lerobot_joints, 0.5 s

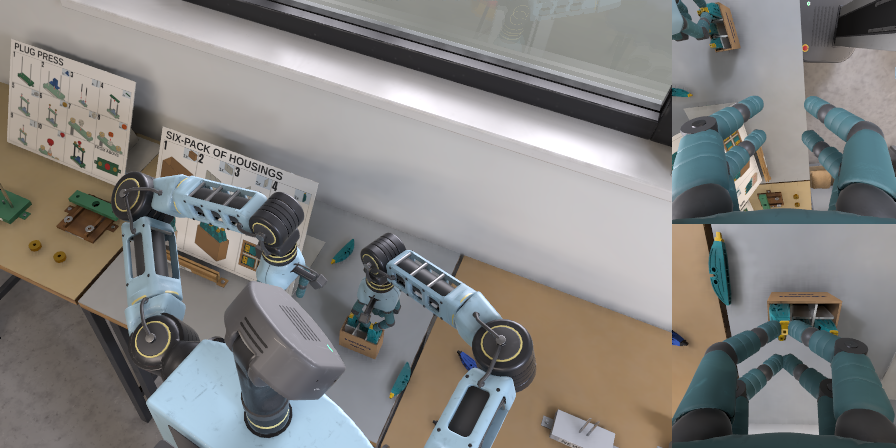R joints 102 7 -106 85 -76 78 154, 447 37 120, -1 -1 -100, -17 98 0, 3, tips 18 -9 131, 19 11 131, -19 4 130, -19 -7 130. L joints 110 52 -68 132 -55 107 -92, 282 151 310, 0 0 -100, -100 0 0, 36, tips 19 26 131, 19 -26 131, -19 -26 131, -19 26 131. Torso joints 713. Base. Camera -210 -269 1290, 54 34 -77, 55 -83 2
{"right_j1.pos": 102.4, "right_j2.pos": 7.0, "right_j3.pos": -105.9, "right_j4.pos": 84.9, "right_j5.pos": -75.8, "right_j6.pos": 77.5, "right_j7.pos": 154.4, "right_grip.pos": 3, "right_thumb_x.pos": 18.5, "right_thumb_y.pos": -9.0, "right_thumb_z.pos": 130.7, "right_index_x.pos": 18.6, "right_index_y.pos": 10.5, "right_index_z.pos": 130.5, "right_middle_x.pos": -18.6, "right_middle_y.pos": 4.4, "right_middle_z.pos": 130.4, "right_ring_x.pos": -18.6, "right_ring_y.pos": -6.8, "right_ring_z.pos": 130.2, "left_j1.pos": 109.7, "left_j2.pos": 51.7, "left_j3.pos": -68.4, "left_j4.pos": 132.0, "left_j5.pos": -55.0, "left_j6.pos": 107.2, "left_j7.pos": -91.6, "left_grip.pos": 32, "left_thumb_x.pos": 18.7, "left_thumb_y.pos": 25.7, "left_thumb_z.pos": 131.5, "left_index_x.pos": 18.6, "left_index_y.pos": -26.1, "left_index_z.pos": 131.5, "left_middle_x.pos": -18.6, "left_middle_y.pos": -25.7, "left_middle_z.pos": 131.3, "left_ring_x.pos": -18.6, "left_ring_y.pos": 26.1, "left_ring_z.pos": 130.9, "t1.pos": 712.6, "forward.pos": 0.0, "left.pos": 0.0, "turn_left.pos": 0.0}

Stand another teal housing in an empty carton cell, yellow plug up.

{"right_j1.pos": 100.2, "right_j2.pos": 6.6, "right_j3.pos": -107.7, "right_j4.pos": 84.9, "right_j5.pos": -77.7, "right_j6.pos": 75.0, "right_j7.pos": 155.0, "right_grip.pos": 0, "right_thumb_x.pos": 18.5, "right_thumb_y.pos": -0.6, "right_thumb_z.pos": 127.0, "right_index_x.pos": 18.6, "right_index_y.pos": -1.0, "right_index_z.pos": 125.2, "right_middle_x.pos": -18.6, "right_middle_y.pos": -7.8, "right_middle_z.pos": 123.8, "right_ring_x.pos": -18.6, "right_ring_y.pos": 4.5, "right_ring_z.pos": 124.5, "left_j1.pos": 109.7, "left_j2.pos": 51.7, "left_j3.pos": -68.4, "left_j4.pos": 132.1, "left_j5.pos": -55.0, "left_j6.pos": 107.2, "left_j7.pos": -91.6, "left_grip.pos": 32, "left_thumb_x.pos": 18.7, "left_thumb_y.pos": 25.6, "left_thumb_z.pos": 131.5, "left_index_x.pos": 18.6, "left_index_y.pos": -26.2, "left_index_z.pos": 131.4, "left_middle_x.pos": -18.6, "left_middle_y.pos": -26.3, "left_middle_z.pos": 131.2, "left_ring_x.pos": -18.6, "left_ring_y.pos": 25.7, "left_ring_z.pos": 130.8, "t1.pos": 712.6, "forward.pos": -0.1, "left.pos": -0.1, "turn_left.pos": 0.0}
